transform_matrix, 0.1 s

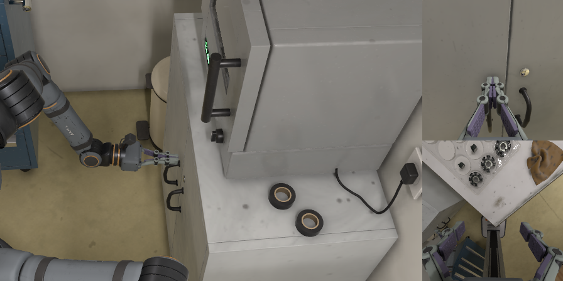R 605 31 1133, 0 0 -100, 0 -100 0, 106. L 226 587 657, 77 63 -8, 63 -78 0, 0. Camera 802 -267 2231, -28 51 -82, 79 60 11
right matrix: 1.000 0.000 -0.002 0.605 0.000 -1.000 -0.002 0.031 -0.002 0.002 -1.000 1.133; gripper: 0.106
left matrix: 0.063 0.629 0.775 0.226 0.052 -0.777 0.627 0.587 0.997 0.001 -0.082 0.657; gripper: 0.000

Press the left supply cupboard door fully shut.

right matrix: 1.000 0.000 -0.001 0.605 0.000 -1.000 -0.001 0.031 -0.001 0.001 -1.000 1.133
left matrix: 0.063 0.639 0.766 0.232 0.053 -0.769 0.637 0.593 0.997 0.001 -0.082 0.658
